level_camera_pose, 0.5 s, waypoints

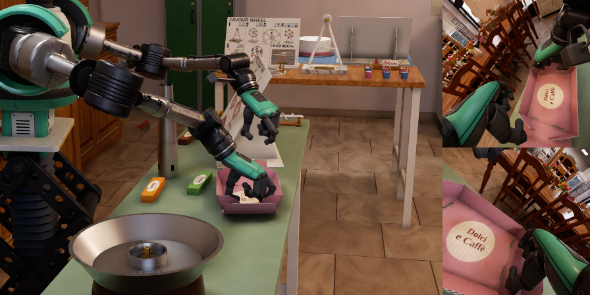R 65 585 1540, -1 100 -4, 100 1 -8, 27, tips 16 18 107, 16 76 107, 6 44 75, -10 40 66, -21 39 60. L 95 487 1721, -1 100 -1, -69 0 72, 27, tips 16 -18 106, 16 -77 108, 6 -43 74, -10 -40 66, -21 -39 60. Camera 1454, 0 28 96, 100 0 0
R516646635499600496600501492027t500500500i500500500m500500500r500500500l500500500 L524622680499600499431500572027t500500500i500500500m500500500r500500500l500500500

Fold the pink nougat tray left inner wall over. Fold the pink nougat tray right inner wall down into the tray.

R515639632499600496600501492020t500505500i500494500r500499500 L521629672499600499433500574027
